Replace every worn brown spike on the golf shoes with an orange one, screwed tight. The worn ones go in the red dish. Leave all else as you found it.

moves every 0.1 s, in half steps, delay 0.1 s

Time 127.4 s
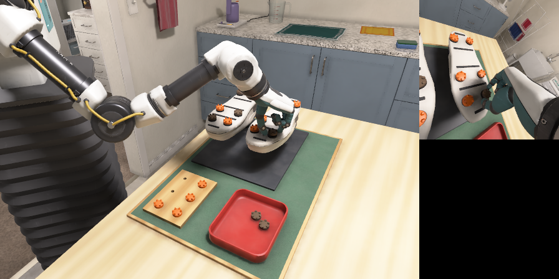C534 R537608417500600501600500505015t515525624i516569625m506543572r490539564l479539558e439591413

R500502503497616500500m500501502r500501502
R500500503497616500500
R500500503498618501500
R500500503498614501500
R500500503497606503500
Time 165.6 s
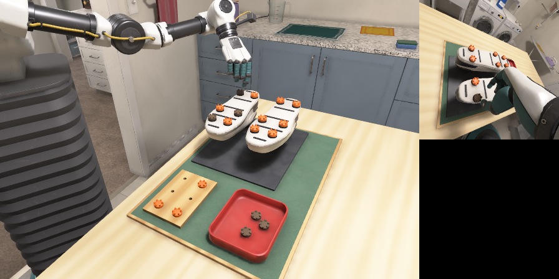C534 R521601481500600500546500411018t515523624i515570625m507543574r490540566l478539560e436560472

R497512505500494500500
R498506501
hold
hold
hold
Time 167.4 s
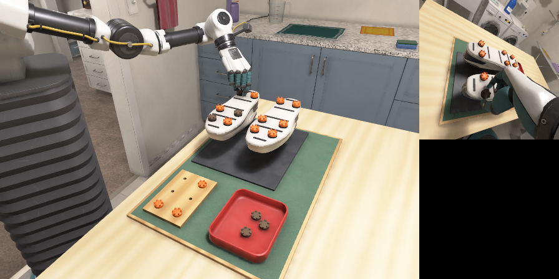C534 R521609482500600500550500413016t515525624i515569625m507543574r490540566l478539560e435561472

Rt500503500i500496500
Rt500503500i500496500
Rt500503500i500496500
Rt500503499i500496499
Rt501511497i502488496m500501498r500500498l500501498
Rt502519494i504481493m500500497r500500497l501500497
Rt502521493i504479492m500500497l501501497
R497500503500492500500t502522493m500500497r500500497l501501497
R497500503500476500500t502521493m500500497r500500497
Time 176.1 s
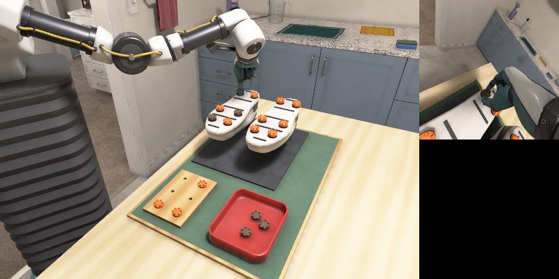C534 R522609482500600500502500600009t516531624i515564625m506545563r490542556l478542551e447561446

hold
hold
Rt500508498i501493498r500499500
R497500503500504500500t500501500i500499500
R497500503500526500500t500498500i500502500
R497500500500548500500t500496500i500504500
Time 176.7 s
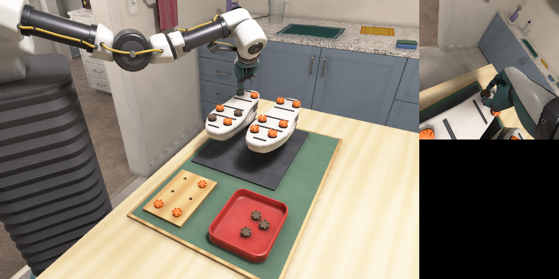C534 R522608483500600500508500600011t516529625i515565625m506545563r490542556l478542551e445564445

R497502500499570498500
R497502500499592498500
R497502503500608500500t500498500m500499504r500498502l500499503
R497500503500616500500m500499506r500499506
R498500501500616500500m500500506r500499505l501498506
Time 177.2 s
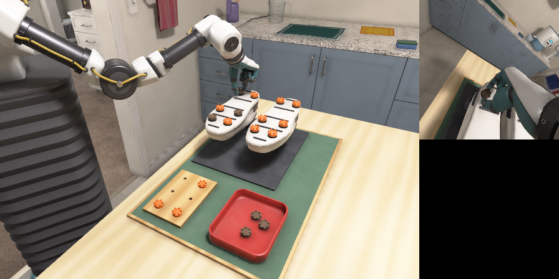C534 R521609482499600500577500564016t515525625i515569625m506544566r490541558l478541553e431583447

R498500501499618498500m500500504l500499504
R498500501499616498500r500501504l500500503
R498502501497612500500m500500502l500500502
R498502501497612500500m500500502
R500500503497612500500m500500502r500500502
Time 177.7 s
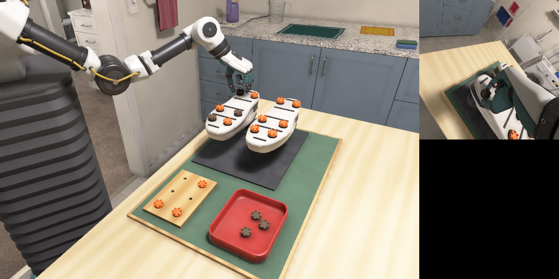C534 R521609482500600501595501470016t515525625i515569625m507544571r490542564l478540558e425581463

R500500503497606500500m500500502l501500501
R498498501497588500500m500500502r500499501
R497500500498572501500r500499501
R497500500500552500500m500500502l500499501
R499498498500526500500
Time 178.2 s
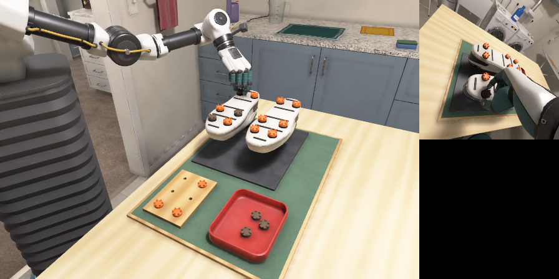C534 R522609483500600500552500415016t515525625i515569625m507544573r490540566l479540559e434562471

R497500500
hold
hold
Rt500506500i500496500
hold
R497502500500498500500i500496500
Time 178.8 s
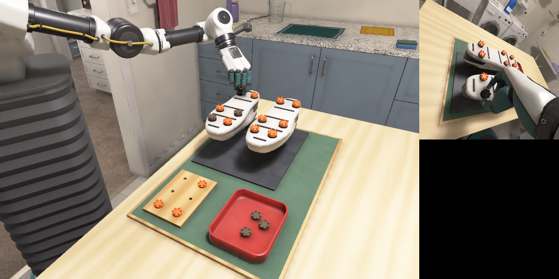C534 R521608483500600500549500413013t515527625i515567625m507544574r490540566l478539560e435561472

R497502500500494500500t499500500i500496500
R497502500500474500500t500502499i500499500
R497502500500450500500t500508498i500494499m500500499r500500499l501500499
R497502500500428500500t501514496i502490497m500500497r500500497l501500497
R497500500500412500500t500515496i502486496
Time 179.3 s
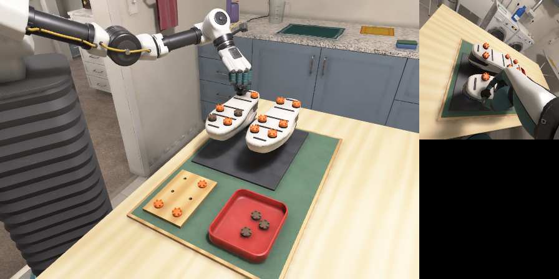C534 R521609483499600500569501427009t516530624i515565626m507544574r490540566l479539559e430572469

R499500498502400499500m500500497r500500497l501500497
R499500498500394497500t500514496i502486496m500500497r500500497l501500497
R497500500500390497500m500500497
R498500501500386500500t500515496m500500497r500500497l500500498
R500500500500382500500m500500497r500500497l500500498
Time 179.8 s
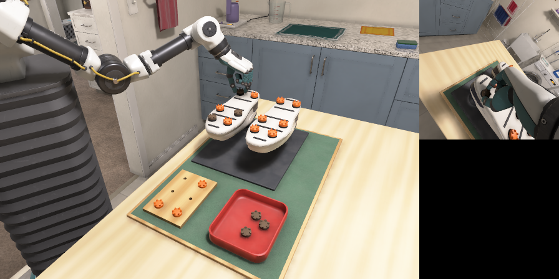C534 R521609482500600500600500507008t516531624i516564625m507544569r490540561l479539555e425585456

R498500501500384500500
R498500501500384500500m500500497r500501498l500501498
R498500501501384502500
R498500501501388502500m500500497r500501498
R498500501501410502500
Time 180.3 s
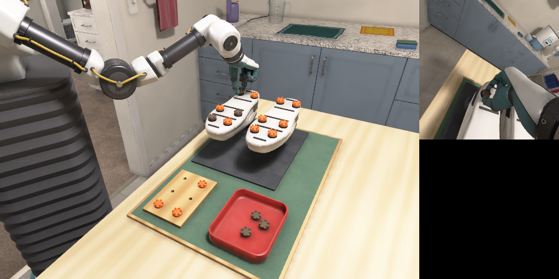C534 R521608482500600499547501588008t515531624i516564625m507544565r490541558l479540552e438575444

R498500501501426502500m500501498r500501499l500501499
R498500501501448502500
R498500501501472502500
Rr499501499l500501500
hold
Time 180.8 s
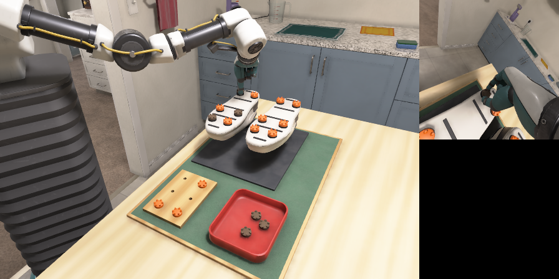C534 R522608482499600500502500600009t515531624i516564625m507545562r490542557l478541551e447561446

hold
R496500501t501508498i501492498
R496500501499504498500t500501500i500499500
R497500503500526500500t500498500i500502500r501500500
R497500503500548500500t500496500i500504500
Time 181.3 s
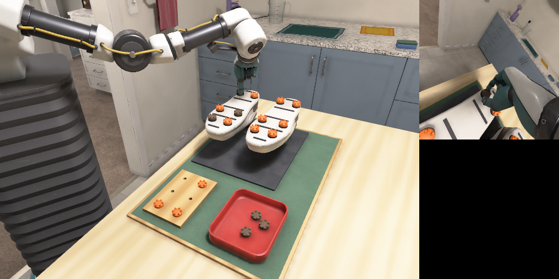C534 R522608482500600500508500600011t515529625i515565626m507545562r490542556l478542551e445564445

R497502500500570500500t500496500i500504500
R497502500499592498500
R497502503500608500500t500497500i500501500m500499504r499499502l501498502
R497500503502614499500m500499506r499498506l500499503
R497500503500616500500t500499500l500498506
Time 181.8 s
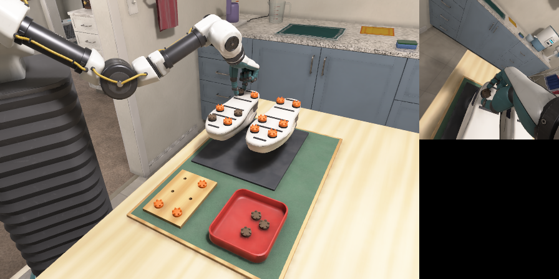C534 R521608482499600501577500564017t515525625i515569626m507544566r490541558l478540553e431583447

R498500501499616498500m499500506
R498500501497618500500m499500506r500500502l500500502
R498502501497618500500m500500502r500500502l501500502
R498502504497616500500m500500502l501499502
R498500504497612500500m500500502r500500502l501499503
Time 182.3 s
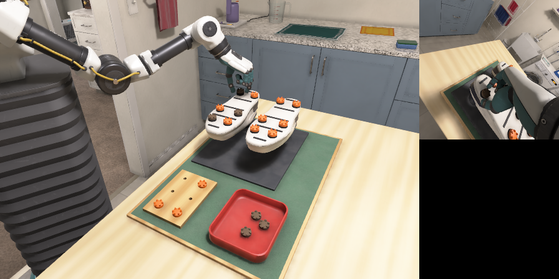C534 R521609482500600501595501469017t515524625i515569626m506544572r490540564l479539558e425581463

R500500503497604500500m500500502r500500502
R498498501497588500500r500500502
R497500500500572500500
R497500500500548500500
R497500500500522500500
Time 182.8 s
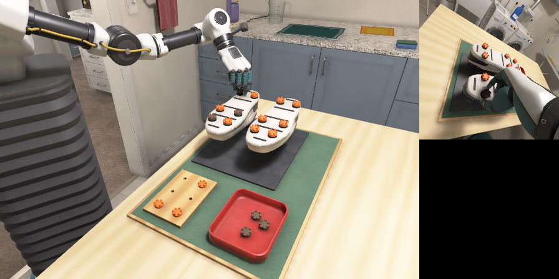C534 R521608483500600500552500415017t515524625i515569626m506544574r490540566l479539560e434562471

R497500500
hold
R497500500500500500500
Rt500507500i499494500
R498502501
Ri500494500
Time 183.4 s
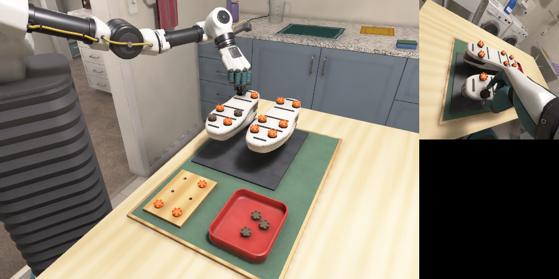C534 R521608482500600500550500413011t515529625i515566626m506544574r490540566l479539560e435561472

R498500501500498500500t500501500i501495500
R497500500500490500500t501506498i501493498l500500499
R499502498500468500500t502512496i502488496m500500497r500500497l500500498
R498502501500448500500t502517495i503485495l501500497
R498500501500426500500t501516495i502486495m500500497r500500497
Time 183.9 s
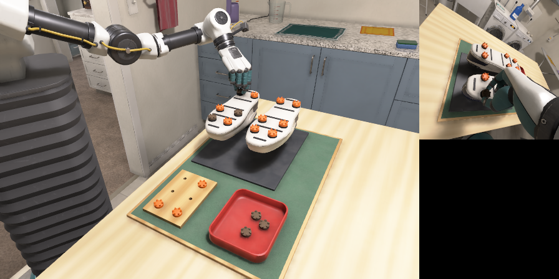C534 R521608482500600500565500424009t515530624i516563625m507544572r490540564l479539558e431569470

R498500501500408500500m500500497r500500497l501501497
R497500500502396499500m500500497r500500497
R497500500500388497500m500500497l500500498
R497500500499386498500m500500497r500501497l500500498
R498500501499384498500
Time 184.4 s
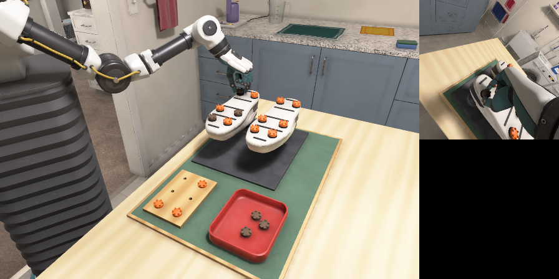C534 R521608482500600500600500503008t515531624i515564625m507544567r490540560l479539555e425584458

R498500501500382500500t501514496i502485496m500500497r500501497l500501498
R498500501501384502500
R498500501501384502500m500500497r500501498l500501498
R498500501501384502500
R497500500501396502500
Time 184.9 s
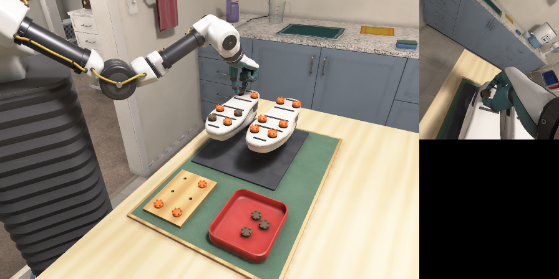C534 R522608482500600499550500586008t515531624i515564626m507544563r490542557l478541552e436578444

R497500500501416502500t502514496m500501499r500501499l500501499
R497500500500434500500
R496500501500456500500
R496500501500478500500
hold
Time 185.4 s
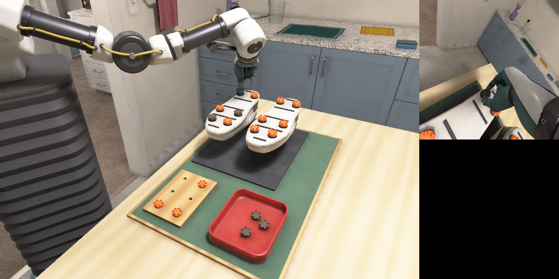C534 R522608482500600500502500600009t515531624i515564626m507545562r490542556l478542551e447561446

R497500500
hold
hold
R497494500
R497486500500502500500
R497470500500508500500
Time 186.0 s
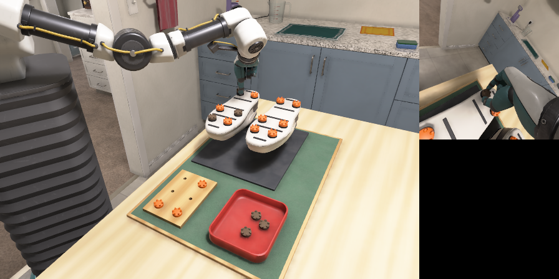C534 R522607482500600500501500600009t515531624i515564626m507545562r490542556l478542551e447561446

R496458493500514500500
R495456464500520500500
R492466433500522500500
R491482407500524500500
R489494396500524500500
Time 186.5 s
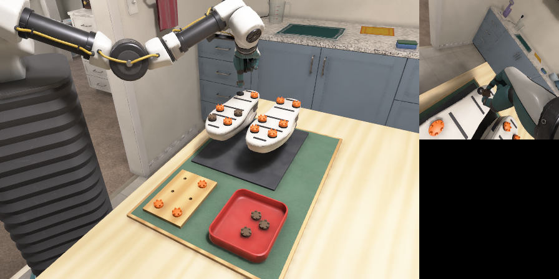C534 R521598473500600500516500599009t515531624i515564626m507545562r490542556l478542551e444570435

R488500389500526500500
R488502389500524500500
R488502389500524500500
R488500389500524500500
R488500389500526500500
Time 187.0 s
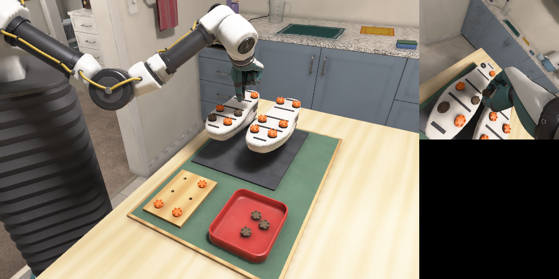C534 R519598445500600500537500593009t515531624i515564626m507545562r490542556l478542551e437576409

R488502386500526500500
R488506389501524502500
R490512392500524500500
R490528394500524500500
R490542397500524500500
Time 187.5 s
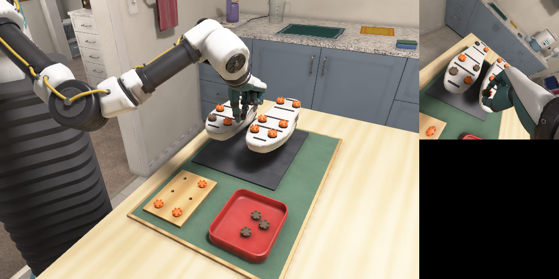C534 R516600416500600500556500583009t515531624i515564626m507545562r490542556l478542551e427570383

R490554400500526500500
R491560404500526500500
R492564409500524500500
R492564412500524500500
R491560420499524498500
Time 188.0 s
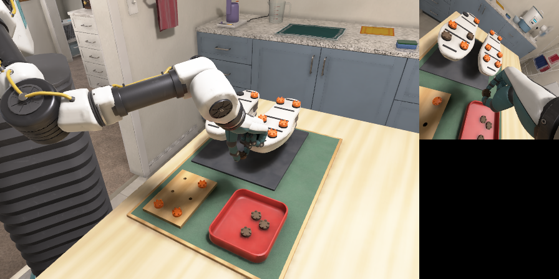C534 R514614392500600501573500569009t515531624i515564626m507545562r490542556l478542551e418564370

R492558430497526500500
R495552454497522500500
R496546477500518500500
R498532494500510500500
R499520498
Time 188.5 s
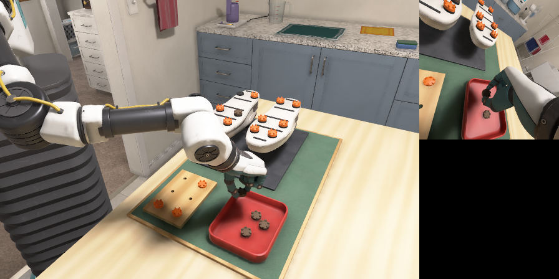C534 R513627379500600501584500554009t515531624i515564626m507545562r490542556l478542551e415567369

hold
hold
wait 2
Rt501514496i503484495r499501500
hold
hold
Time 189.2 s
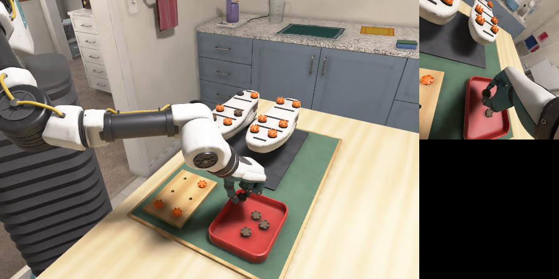C534 R513628378500600500585500553009t515531624i515564626m507545562r490543556l478542551e415567369

hold
hold
R500502503
hold
hold
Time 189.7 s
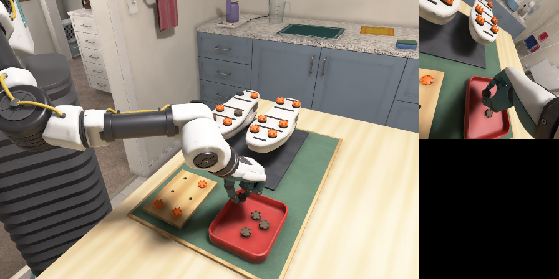C534 R514628379500600500585500553009t515531624i516564626m507545562r490543556l478542551e415568370

hold
R498510501
R498522501
R500538503
R500546503
R500548503
